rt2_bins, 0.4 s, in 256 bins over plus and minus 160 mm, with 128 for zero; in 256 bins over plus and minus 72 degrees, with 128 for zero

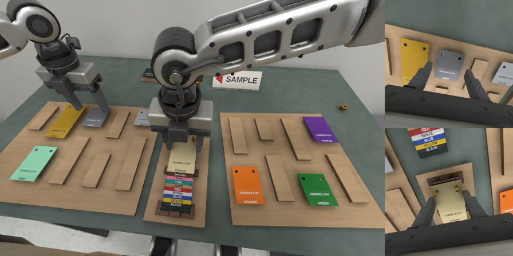R 318 49 50, 0 -1 -100, 0 -100 1, 57. L 413 320 52, 0 0 -100, 1 -100 0, 66. Base. Head 6 52. Camera 115 8 374, 62 7 -78, 11 -99 0

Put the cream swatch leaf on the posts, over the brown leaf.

0 128 128 125 128 128 128 88 128 128 128 128 128 128 101 128 128 128 128 128
